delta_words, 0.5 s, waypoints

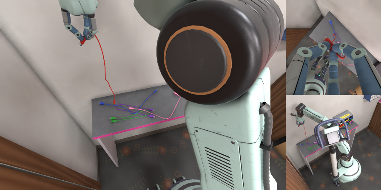R -191 202 432, -21 95 21, 87 9 48, 3, tips 0 -16 150, 7 2 146, -5 3 146. Base. Head -15 50. Camera 1524, 0 77 64, 100 0 0

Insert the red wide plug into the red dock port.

R right 186 up 24 near 11 tipnear 12 cw 17 tipright 8 close 2t500502500i492493494m511494492
